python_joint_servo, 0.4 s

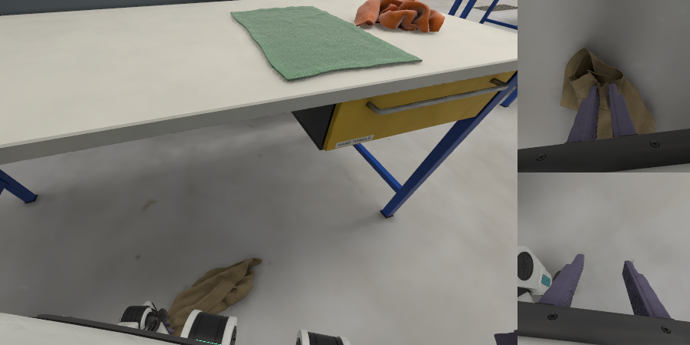R joints 62 114 -79 140 -94 72 38, 218 -417 538, 0 0 -100, -18 -98 0, 60. L joints -16 12 -1 58 -162 43 134, 170 343 46, 0 0 -100, 60 80 0, 16. Torso joints 10. Base. Head 9 49. Camera 147 12 977, 65 10 -75, 15 -99 0
right.servo_j([1.081, 1.998, -1.374, 2.446, -1.640, 1.253, 0.658])
right.gripper.move(0.060)
left.servo_j([-0.279, 0.216, -0.012, 1.007, -2.836, 0.745, 2.344])
left.gripper.move(0.016)
torso.move(0.010)
base.move(0.000, 0.000, 0.000)
head.move(0.152, 0.851)

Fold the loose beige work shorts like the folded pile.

left.servo_j([-0.274, 0.217, -0.012, 0.998, -2.833, 0.742, 2.341])
left.gripper.move(0.011)
